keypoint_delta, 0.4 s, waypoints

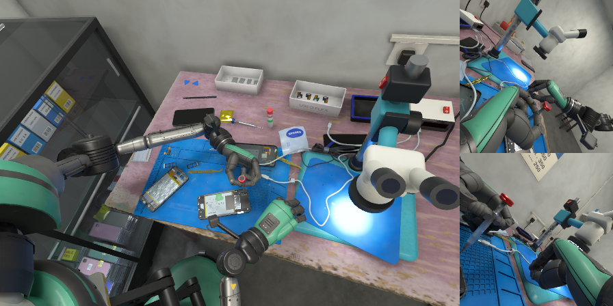R 60 646 214, 49 79 37, 56 -61 56, 0, tips 14 39 124, 22 48 125, 4 50 125, -12 51 122, -28 53 109. L -56 611 263, -7 16 -99, -100 -1 7, 0, tips 19 -37 106, 19 -54 107, 6 -46 62, -10 -43 56, -22 -42 51. Camera 694, -13 84 52, 99 15 0

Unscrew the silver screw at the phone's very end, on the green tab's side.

R501501500498502498503496503t501504499i501503500m500500500r500500500l500501500 L473504499554500496562500508t501484491i503515490m500500500r501500501l500500500
